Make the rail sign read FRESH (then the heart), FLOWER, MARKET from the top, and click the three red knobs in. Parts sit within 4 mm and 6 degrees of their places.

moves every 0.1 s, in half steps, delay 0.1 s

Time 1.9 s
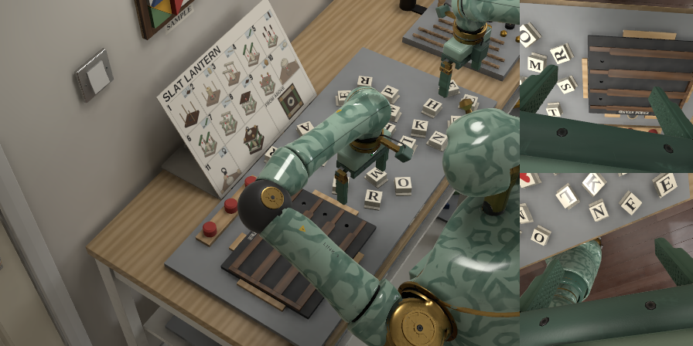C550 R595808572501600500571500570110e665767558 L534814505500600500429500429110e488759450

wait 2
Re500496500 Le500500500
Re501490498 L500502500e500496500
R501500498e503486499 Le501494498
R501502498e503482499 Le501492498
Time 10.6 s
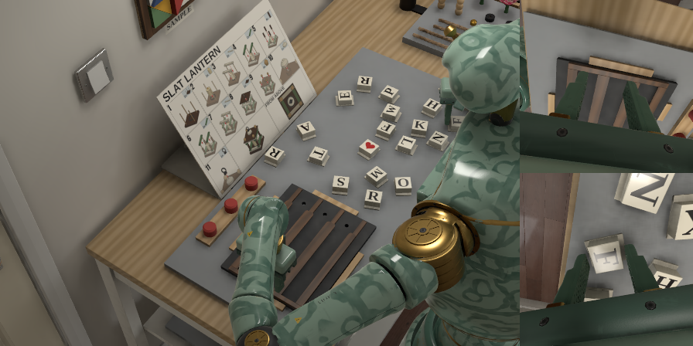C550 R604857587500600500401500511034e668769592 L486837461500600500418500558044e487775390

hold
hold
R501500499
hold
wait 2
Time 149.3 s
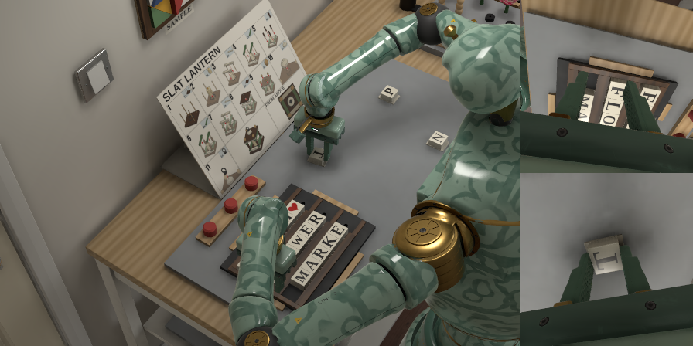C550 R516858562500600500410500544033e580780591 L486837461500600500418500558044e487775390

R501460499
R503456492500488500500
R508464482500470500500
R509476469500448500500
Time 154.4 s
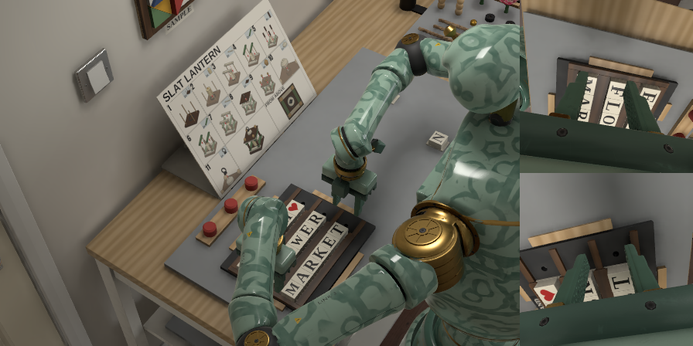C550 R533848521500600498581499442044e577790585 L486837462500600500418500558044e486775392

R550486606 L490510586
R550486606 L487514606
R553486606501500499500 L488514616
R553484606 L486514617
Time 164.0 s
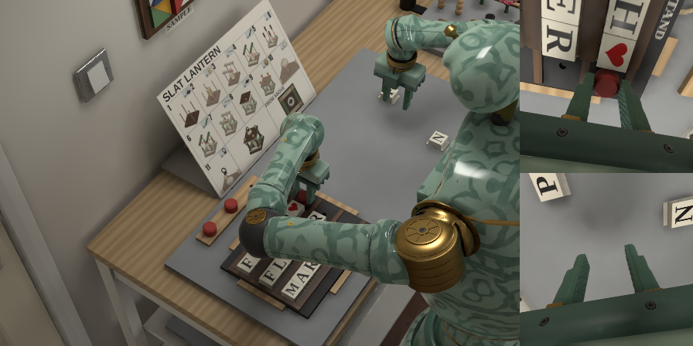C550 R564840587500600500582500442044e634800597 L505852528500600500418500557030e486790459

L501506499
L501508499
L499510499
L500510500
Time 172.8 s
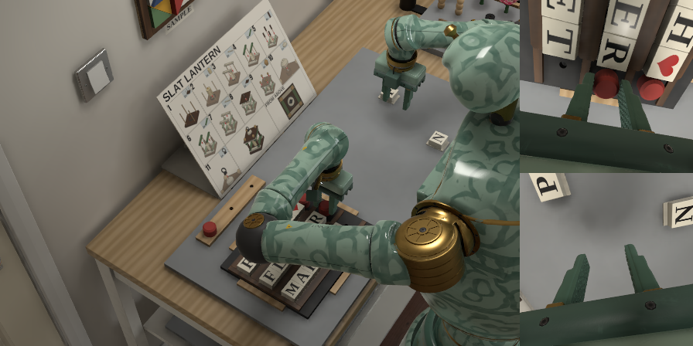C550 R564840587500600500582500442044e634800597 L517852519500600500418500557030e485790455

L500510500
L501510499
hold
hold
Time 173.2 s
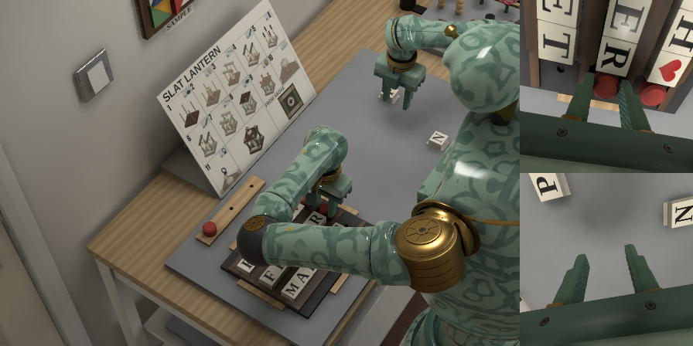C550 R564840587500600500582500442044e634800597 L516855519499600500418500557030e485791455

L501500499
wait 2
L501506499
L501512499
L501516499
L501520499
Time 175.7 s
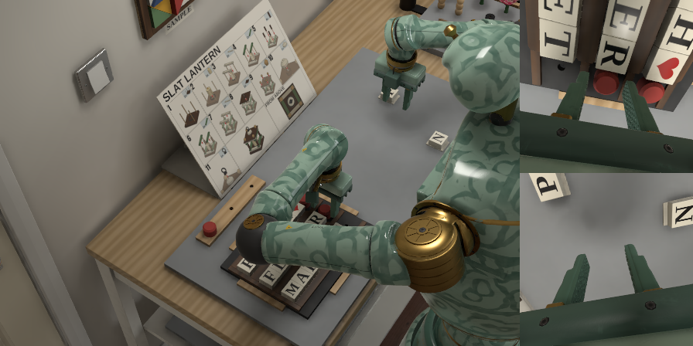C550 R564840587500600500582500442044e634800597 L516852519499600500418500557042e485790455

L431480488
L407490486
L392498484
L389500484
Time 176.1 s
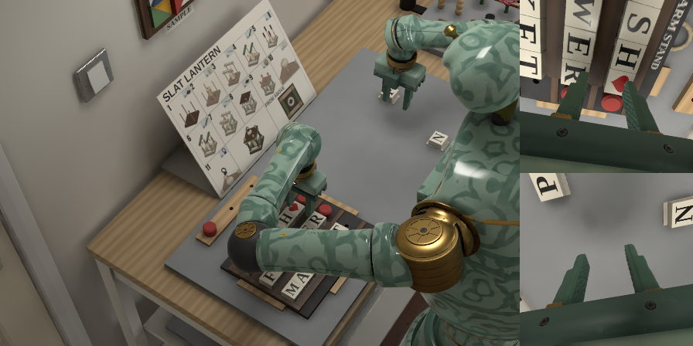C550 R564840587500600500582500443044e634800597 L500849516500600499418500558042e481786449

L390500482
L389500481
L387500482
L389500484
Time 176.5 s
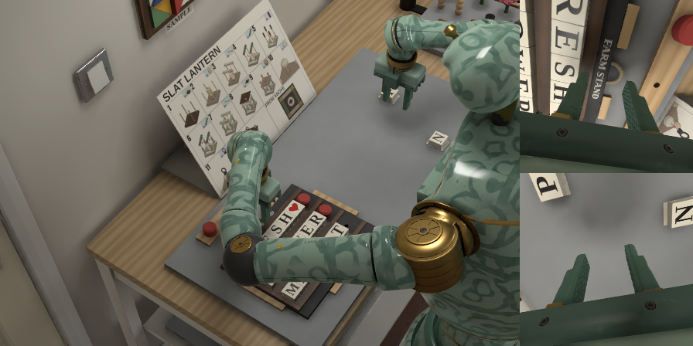C550 R564840587500600500582500442044e634800597 L472849512500600499418501558042e480786441

L397500484
L416498486
L441498490
L466498496
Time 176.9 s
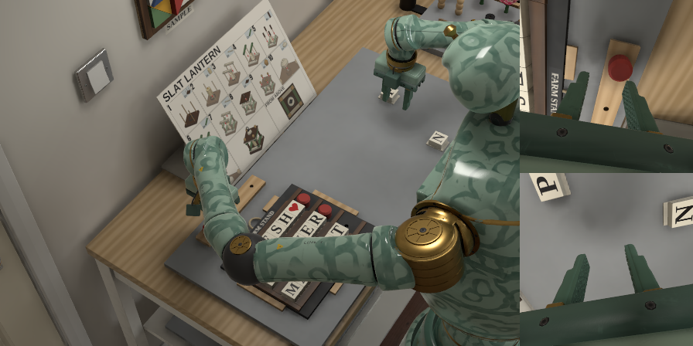C550 R564840587500600500582500443044e634800597 L455849509501600499418501557042e480785442

L486500500
L496500501500502500500
hold
hold
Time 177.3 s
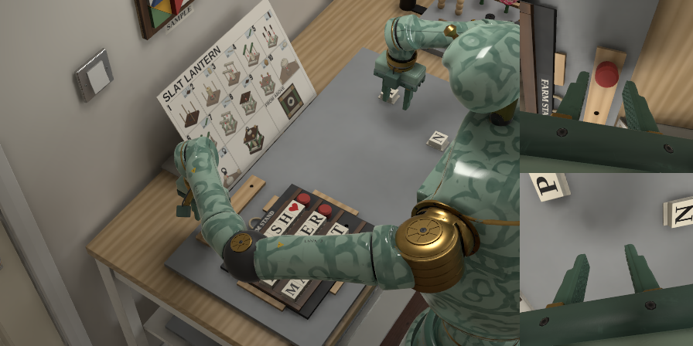C550 R564840587500600500582500442044e634800597 L452849509501600499419501558042e480785444

hold
L500516497501498501500
L500530497
L500528497501500501500
L500516500
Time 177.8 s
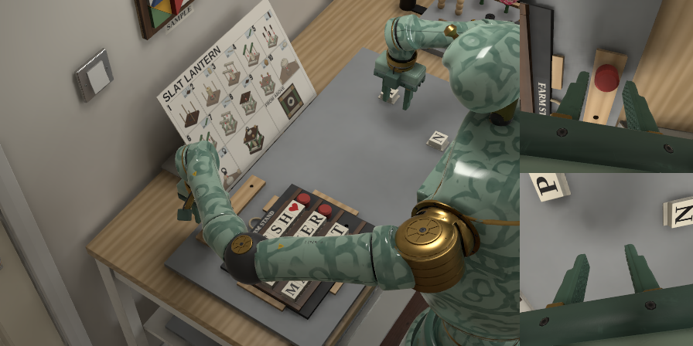C550 R564840587500600500582500442044e634800597 L451852508500600500418500558042e480787444

L501508499
hold
hold
L500498500500500500460
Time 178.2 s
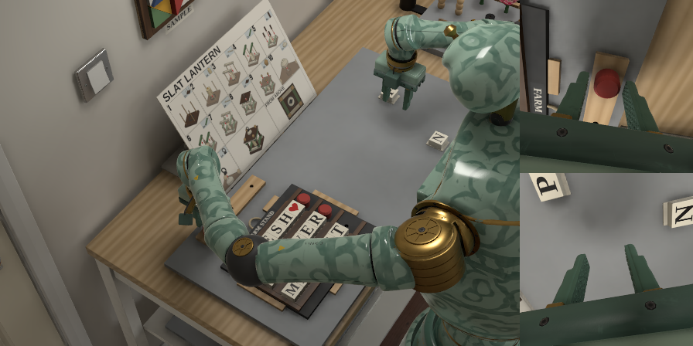C550 R564840587500600500582500442044e634800597 L451855508500600500418500558042e481789443

L500498500500500500460
L500498500500500500460
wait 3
L501500499500500500463
hold
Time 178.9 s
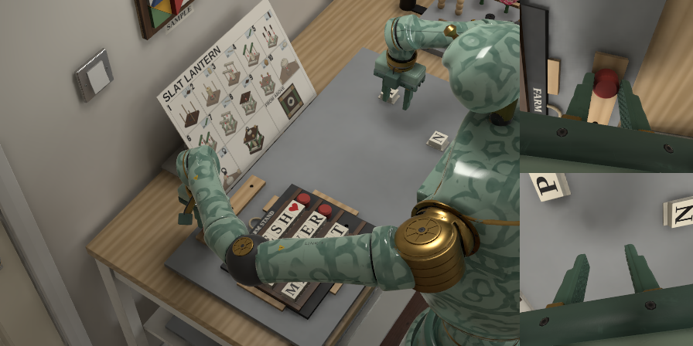C550 R564840587500600500582500442044e634800597 L451855508500600500418500558030e481788444

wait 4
L500478500
L503458500
L518454499
L537462501
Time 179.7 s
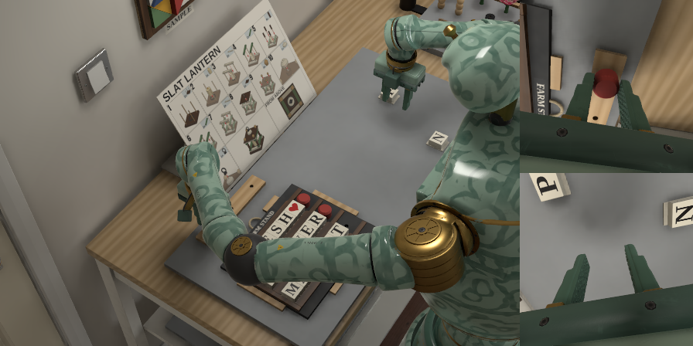C550 R564840587500600500582500443044e634800597 L452849509499600500418499558030e480785442

L564472501
L588480503
L607490503
L616496504499500499500
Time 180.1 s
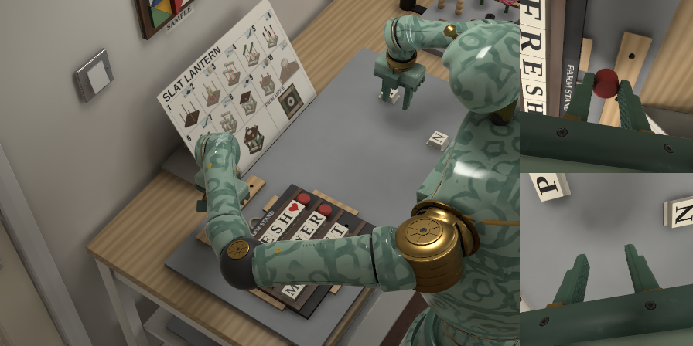C550 R564840587500600500582500442044e634800597 L464844509499600500418499558030e479784438

L617500505
L617500505
L619500504499500499500
L619500504
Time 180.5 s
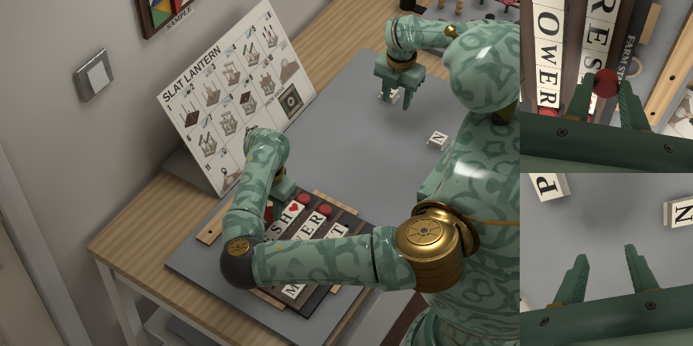C550 R564840587500600500582500442044e634800597 L492844510499600500418499558030e479783441

L619500504
L617500502
L605498503499500499500
L589500504
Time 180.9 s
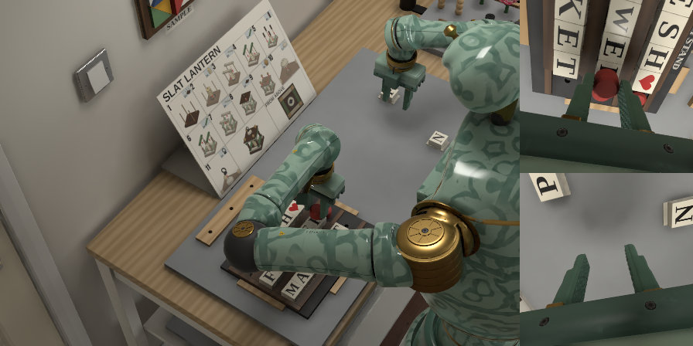C550 R564840587500600500582500442044e634800597 L518844511499600500418499558030e481783452

L562516502
L537530501
L517532501
L506528500
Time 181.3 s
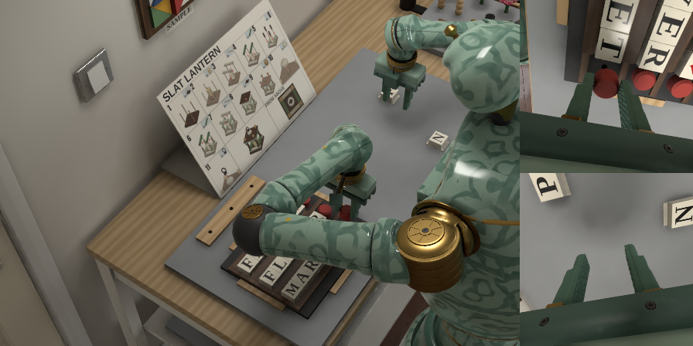C550 R564840587500600500582500443044e634800597 L529847512499600499418500558030e484785457

L500518500
hold
hold
L501500499
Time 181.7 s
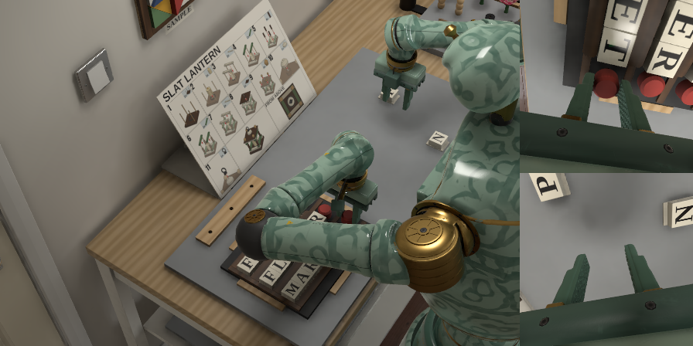C550 R564840587500600500582500442044e634800597 L529852512499600499418500558030e485788457

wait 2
L496502496
L495506491
L496510493
L499510496
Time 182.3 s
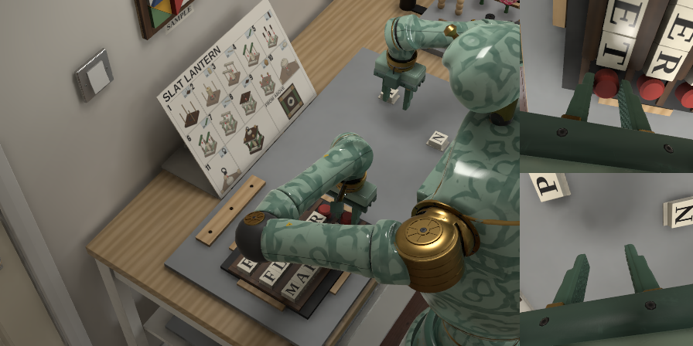C550 R564840587500600500582500442044e634800597 L529853511499600499418500558030e484789455

L500510500
L500508500
L501504499
hold
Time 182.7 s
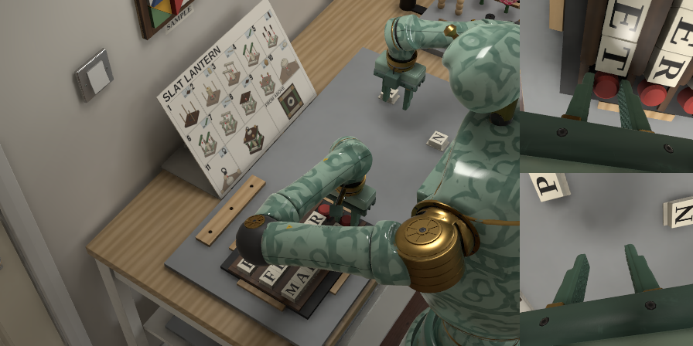C550 R564840587500600500582500442044e634800597 L528855510499600499418500558030e485790455

hold
L501506499
L501512499
L501516499
L501520499
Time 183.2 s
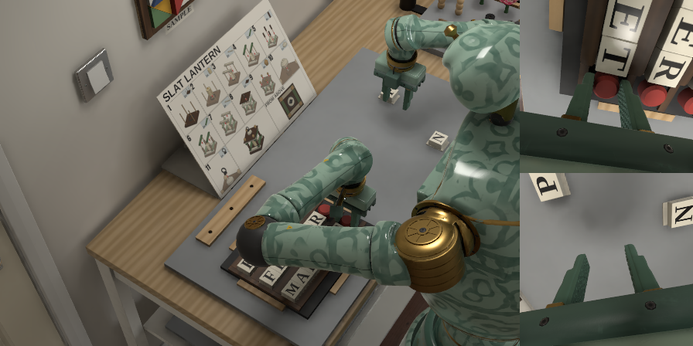C550 R564840587500600500582500443044e634800597 L528855510499600500418499558030e485790455

L501518499
hold
hold
L501506499
L501502499
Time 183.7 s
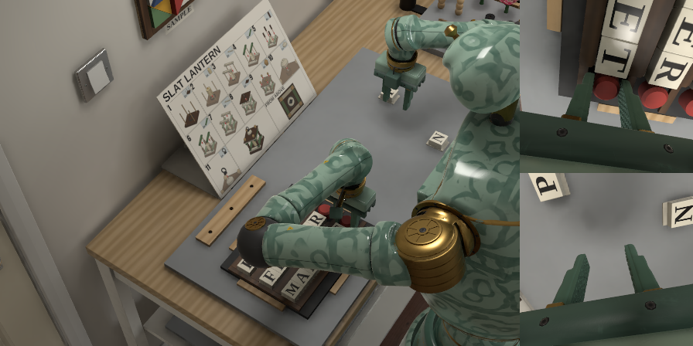C550 R564840587500600500582500443044e634800597 L528856511499600500418499558030e485791455

L501498499
L501494499
hold
hold
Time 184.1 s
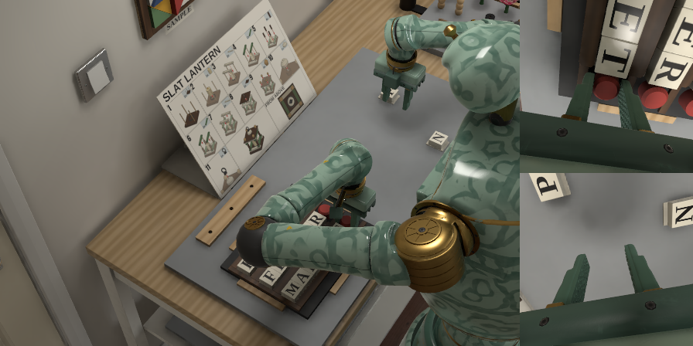C550 R564840587500600500582500442044e634800597 L528856510499600499418500558030e485791455

hold
L500496500499500499512
Le500506497
hold
L501500499
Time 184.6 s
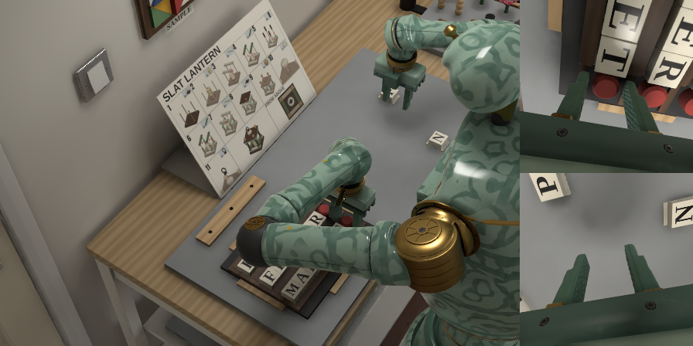C550 R564840587500600500582500442044e634800597 L528855511500600499418500558042e485791455

L501492499
L501478499
L491470487
L474472469500500500503
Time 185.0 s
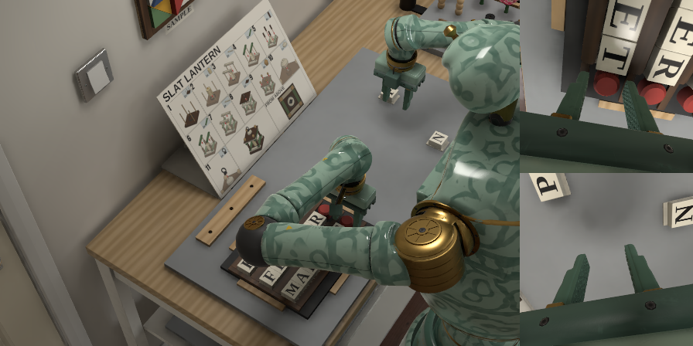C550 R564840587500600500582500442044e634800597 L528852510500600499418500558042e484789454

L455472446
L439466426
L429460416
L428458411
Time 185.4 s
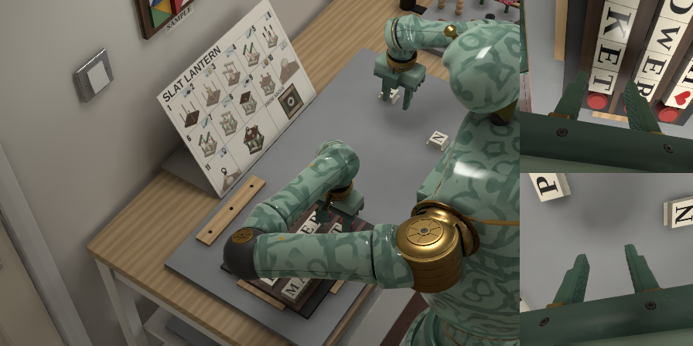C550 R564840587500600500582500443044e634800597 L519846500500600499418500558045e479784441

L426458410
L426456410
L432460419
L444468432
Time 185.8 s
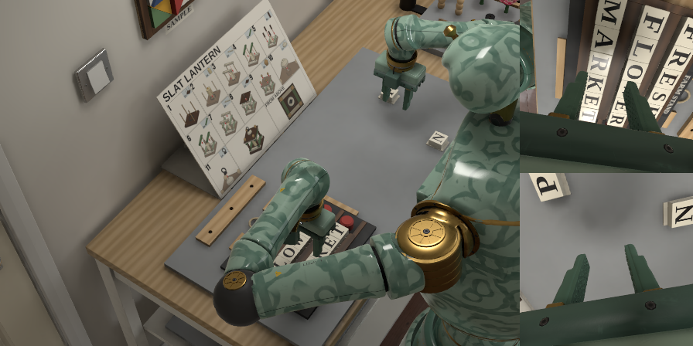C550 R564840587500600500582500442044e634800597 L503837480500600500418500558045e478775414

L460478452499500501500
L477486472
L488494487
hold
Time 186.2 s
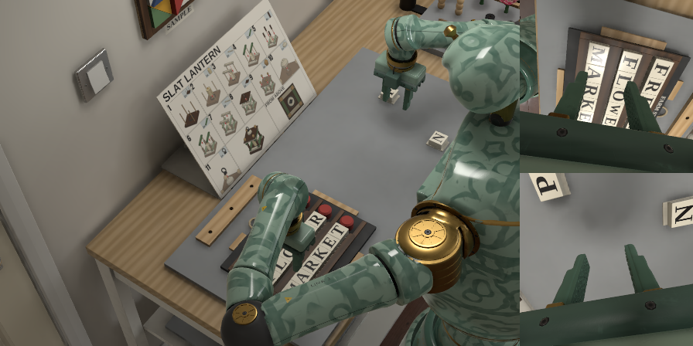C550 R564840587500600500582500442044e634800597 L495831470500600500418500558045e482771399

hold
hold
hold
L501498499
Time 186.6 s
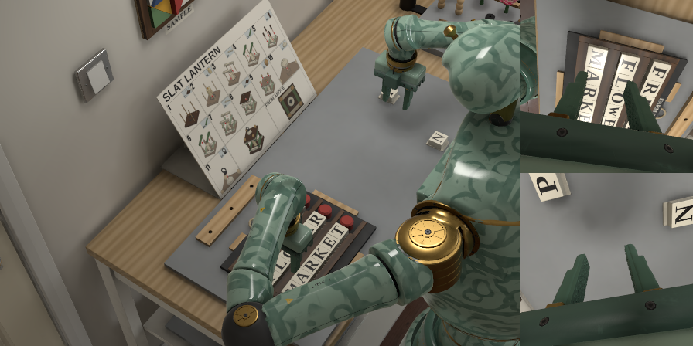C550 R564840587500600500582500443044e634800597 L494831469500600499418500558045e482771399

hold
hold
hold
hold
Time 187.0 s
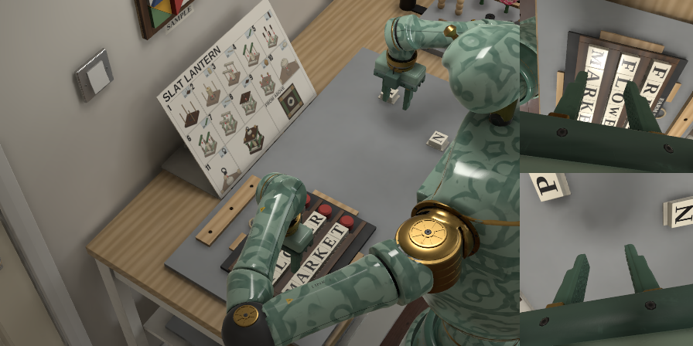C550 R564840587500600500582500443044e634800597 L494831469500600499418500558045e482771399

done
